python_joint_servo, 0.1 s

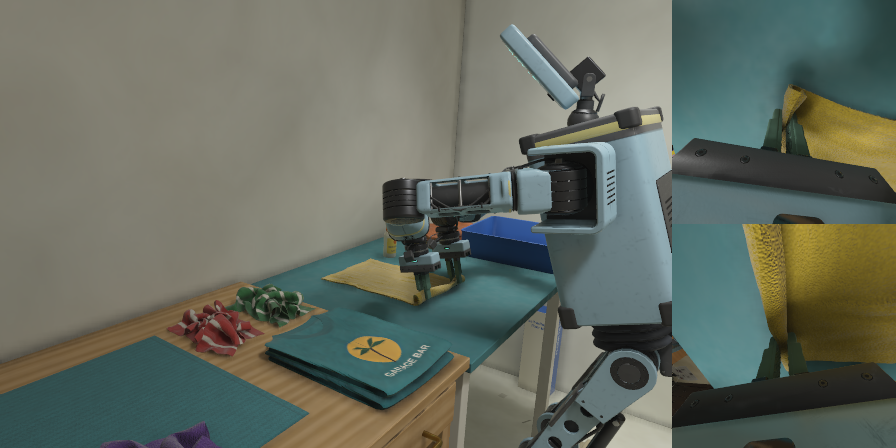R joints 93 23 -99 92 -92 80 -21, 413 -85 826, -25 0 -97, 97 0 -25, 11. L joints 100 23 -109 91 96 -73 -23, 420 99 826, -25 0 -97, 97 1 -25, 7. Torso joints 466. Base. Camera -260 1378 1381, 60 -76 -24, -78 -63 2
right.servo_j([1.623, 0.406, -1.734, 1.604, -1.599, 1.402, -0.365])
right.gripper.move(0.011)
left.servo_j([1.752, 0.403, -1.910, 1.592, 1.670, -1.274, -0.401])
left.gripper.move(0.007)
torso.move(0.466)
base.move(0.000, 0.000, 0.000)

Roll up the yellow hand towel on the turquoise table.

right.servo_j([1.605, 0.363, -1.712, 1.469, -1.480, 1.473, -0.476])
right.gripper.move(0.006)
left.servo_j([1.733, 0.367, -1.897, 1.468, 1.799, -1.348, -0.515])
left.gripper.move(0.008)
